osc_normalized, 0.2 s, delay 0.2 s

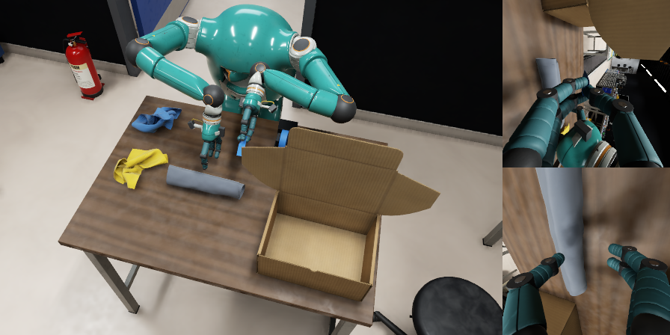R 574 3 79, 36 -1 -93, -93 5 -36, 64, tips 0 -41 145, 12 40 146, -12 40 147. L 539 117 192, 93 0 -38, 38 -4 92, 0, tips 0 2 145, 12 -6 147, -12 -2 146. Base. Camera 1368 351 1184, -58 -14 -80, -25 97 1

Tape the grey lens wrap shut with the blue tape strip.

[0.000, 0.000, 0.000, 0.000, 0.000, 0.000, -0.02, 0.000, 0.000, 0.000, 0.000, 0.000, 0.000, 0.000, 0.000, 0.000, 0.000, 0.000, 0.000, 0.000, 0.000, 0.000, 1.00, 0.000, 0.000, 0.000, 0.000, 0.000, 0.000, 0.000, 0.000, 0.000, 0.060, 0.000, 0.000]
